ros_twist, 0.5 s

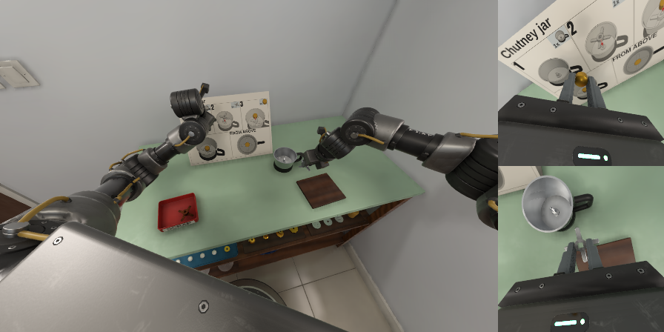R 642 -64 102, 36 23 -90, 54 -84 0, 20. L 630 375 225, 64 21 -74, -14 -91 -39, 22. Base. Head 18 49. Camera 126 25 620, 62 20 -75, 31 -95 0

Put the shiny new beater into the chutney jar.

right_twist: {linear: {x: 0.082, y: 0.162, z: 0.003}, angular: {x: -0.01, y: -0.01, z: -0.06}}
right_gripper: {position: 0.000}
left_twist: {linear: {x: 0.000, y: 0.000, z: -0.001}, angular: {x: 0.00, y: 0.00, z: 0.00}}
left_gripper: {position: 0.000}
cmd_vel: {linear: {x: 0.000, y: 0.000}, angular: {z: 0.000}}
head: {pan: 0.00, tilt: 0.00}
